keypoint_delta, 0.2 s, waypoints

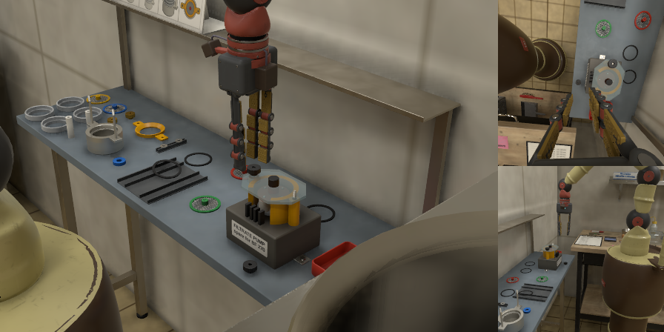R -1 516 997, 1 100 0, 64 -1 77, 35. Camera 748, 0 48 88, 100 0 0

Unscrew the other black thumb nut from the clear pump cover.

R502486527483500521514501478
